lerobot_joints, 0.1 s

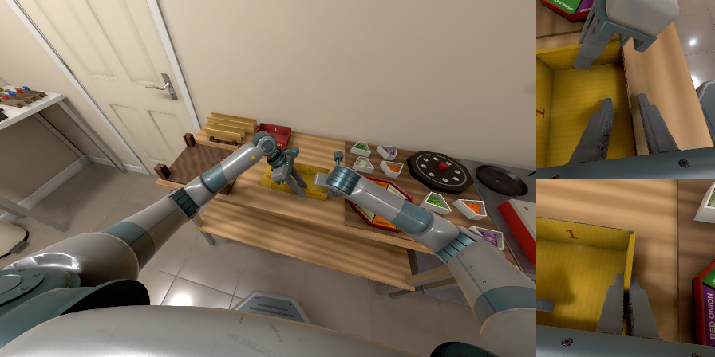R joints 45 33 -63 120 -159 97 73, 619 -165 23, 57 -7 -82, -13 -99 0, 6. L joints 43 16 -47 96 -111 85 -41, 570 -63 35, -8 -61 -79, -99 12 0, 35. Torso joints 755. Base. Camera 131 11 625, 62 10 -78, 15 -99 0
{"right_j1.pos": 44.6, "right_j2.pos": 33.5, "right_j3.pos": -63.4, "right_j4.pos": 119.8, "right_j5.pos": -158.9, "right_j6.pos": 96.7, "right_j7.pos": 73.0, "right_grip.pos": 5, "left_j1.pos": 43.0, "left_j2.pos": 15.9, "left_j3.pos": -46.8, "left_j4.pos": 96.1, "left_j5.pos": -110.5, "left_j6.pos": 84.5, "left_j7.pos": -40.5, "left_grip.pos": 27, "t1.pos": 755.3, "forward.pos": 0.0, "left.pos": 0.0, "turn_left.pos": 0.0}

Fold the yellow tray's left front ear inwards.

{"right_j1.pos": 44.5, "right_j2.pos": 33.6, "right_j3.pos": -63.3, "right_j4.pos": 119.9, "right_j5.pos": -158.8, "right_j6.pos": 96.6, "right_j7.pos": 73.0, "right_grip.pos": 4, "left_j1.pos": 41.1, "left_j2.pos": 19.9, "left_j3.pos": -42.9, "left_j4.pos": 95.4, "left_j5.pos": -106.5, "left_j6.pos": 84.0, "left_j7.pos": -46.3, "left_grip.pos": 31, "t1.pos": 756.0, "forward.pos": 0.1, "left.pos": 0.1, "turn_left.pos": 0.0}
